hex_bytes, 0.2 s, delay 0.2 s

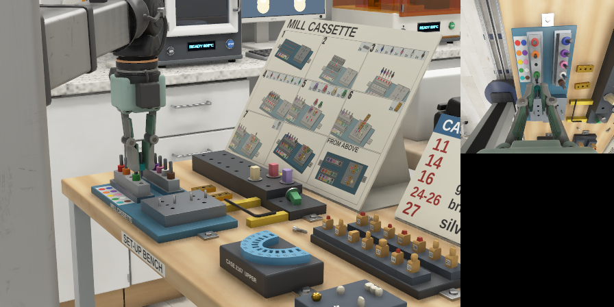R -142 314 1157, 0 100 0, 87 0 50, 12. Camera 390, 0 25 97, 100 1 0

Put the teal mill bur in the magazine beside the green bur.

8027FF83C800800800EA6
